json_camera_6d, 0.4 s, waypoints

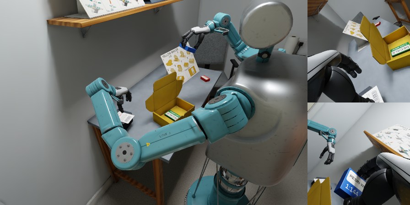R 194 -305 899, -44 79 42, -86 -23 -46, 50, tips 16 15 124, 21 79 125, 4 81 125. L -142 12 822, 11 69 72, -32 71 -63, 62, tips 15 -8 125, 21 -86 125, 4 -85 125. Base. Camera 734, -5 -80 -60
{"right": {"position": [0.194, -0.305, 0.899], "rotation": [0.264, 0.565, -0.782, -0.858, -0.233, -0.458], "gripper": 0.050, "thumb": [0.016, 0.015, 0.124], "index": [0.021, 0.079, 0.125], "middle": [0.004, 0.081, 0.125]}, "left": {"position": [-0.142, 0.012, 0.822], "rotation": [0.940, 0.159, -0.300, -0.321, 0.708, -0.629], "gripper": 0.062, "thumb": [0.015, -0.008, 0.125], "index": [0.021, -0.086, 0.125], "middle": [0.004, -0.085, 0.125]}, "base": [0.000, 0.000, 0.000]}

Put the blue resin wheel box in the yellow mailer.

{"right": {"position": [0.194, -0.305, 0.900], "rotation": [0.265, 0.564, -0.782, -0.858, -0.232, -0.458], "gripper": 0.035, "thumb": [0.016, 0.037, 0.120], "index": [0.021, 0.066, 0.124], "middle": [0.004, 0.071, 0.123]}, "left": {"position": [-0.142, 0.011, 0.823], "rotation": [0.941, 0.160, -0.299, -0.320, 0.709, -0.628], "gripper": 0.062, "thumb": [0.015, -0.008, 0.125], "index": [0.021, -0.085, 0.125], "middle": [0.004, -0.085, 0.125]}, "base": [-0.002, 0.002, -0.030]}
